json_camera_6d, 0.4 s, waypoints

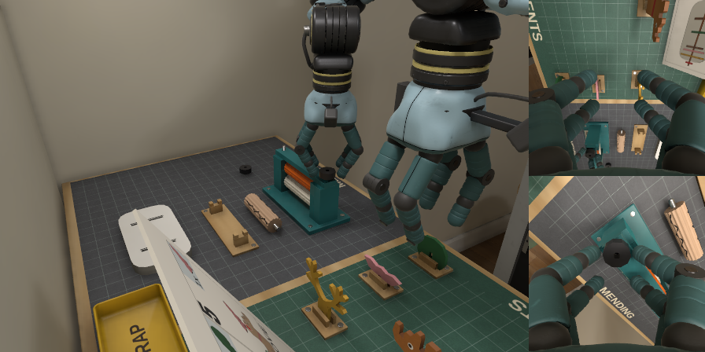R 109 -19 679, 3 89 46, -99 -4 14, 31, tips 19 -24 131, 19 23 131, -19 23 131, -19 -22 131. L 159 37 395, 3 89 46, -89 24 -40, 39, tips 19 28 131, 19 -27 131, -19 -28 131, -19 28 131. Base. Camera 411, -3 -89 -46
{"right": {"position": [0.109, -0.019, 0.679], "rotation": [-0.140, 0.459, -0.877, -0.990, -0.040, 0.137], "gripper": 0.031, "thumb": [0.019, -0.024, 0.131], "index": [0.019, 0.023, 0.131], "middle": [-0.019, 0.023, 0.131], "ring": [-0.019, -0.022, 0.131]}, "left": {"position": [0.159, 0.037, 0.395], "rotation": [0.463, 0.396, -0.793, -0.886, 0.239, -0.398], "gripper": 0.039, "thumb": [0.019, 0.028, 0.131], "index": [0.019, -0.027, 0.131], "middle": [-0.019, -0.028, 0.131], "ring": [-0.019, 0.028, 0.131]}, "base": [0.000, 0.000, 0.000]}

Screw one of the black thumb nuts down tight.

{"right": {"position": [0.091, -0.015, 0.672], "rotation": [0.839, 0.225, -0.495, -0.543, 0.400, -0.738], "gripper": 0.031, "thumb": [0.019, -0.024, 0.131], "index": [0.019, 0.024, 0.131], "middle": [-0.019, 0.023, 0.131], "ring": [-0.019, -0.023, 0.131]}, "left": {"position": [0.159, 0.037, 0.395], "rotation": [0.463, 0.394, -0.794, -0.886, 0.239, -0.398], "gripper": 0.039, "thumb": [0.019, 0.028, 0.131], "index": [0.019, -0.028, 0.131], "middle": [-0.019, -0.028, 0.131], "ring": [-0.019, 0.028, 0.131]}, "base": [0.000, 0.000, 0.000]}
